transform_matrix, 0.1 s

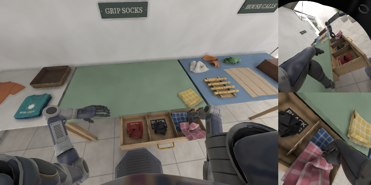R 311 -438 772, -41 -3 -91, 91 6 -42, 0, tips 17 57 118, 23 71 129, 4 66 126, -13 64 122, -27 66 110. L 370 209 918, 6 -42 -91, -11 90 -42, 96, tips 15 18 120, 21 -108 123, 4 -112 122, -12 -113 118, -28 -110 98. Base. Camera 107 -9 1491, 61 -7 -79, -12 -99 0
right matrix: -0.065 0.908 -0.415 0.311 0.998 0.059 -0.029 -0.438 -0.002 -0.416 -0.909 0.772; gripper: 0.000; thumb: 0.017 0.057 0.118; index: 0.023 0.071 0.129; middle: 0.004 0.066 0.126; ring: -0.013 0.064 0.122; little: -0.027 0.066 0.110
left matrix: -0.992 -0.114 0.056 0.370 -0.127 0.900 -0.416 0.209 -0.004 -0.420 -0.908 0.918; gripper: 0.096; thumb: 0.015 0.018 0.120; index: 0.021 -0.108 0.123; middle: 0.004 -0.112 0.122; ring: -0.012 -0.113 0.118; little: -0.028 -0.110 0.098
base: 0.000 0.000 0.000

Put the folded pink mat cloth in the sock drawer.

right matrix: -0.048 0.922 -0.384 0.319 0.999 0.045 -0.017 -0.438 0.001 -0.384 -0.923 0.767; thumb: 0.020 0.074 0.108; index: 0.021 0.057 0.127; middle: 0.004 0.063 0.125; ring: -0.013 0.063 0.122
left matrix: -0.992 -0.114 0.056 0.370 -0.127 0.900 -0.416 0.209 -0.003 -0.420 -0.907 0.918; thumb: 0.015 0.019 0.119; index: 0.021 -0.112 0.120; ring: -0.012 -0.113 0.119
